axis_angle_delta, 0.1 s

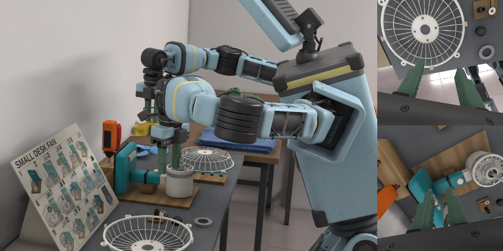R 590 -116 255, 0 0 -100, -97 23 0, 20. L 433 292 232, 0 0 -100, -43 -90 0, 48. Base. Camera 125 1689 734, 18 -95 -26, -98 -19 5

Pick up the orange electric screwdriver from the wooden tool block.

right position: 2.4 -2.0 2.5; rotation: -0.04 0.00 1.00 8.5
left position: 0.0 0.0 0.0
base: 0.0 0.0 0.0
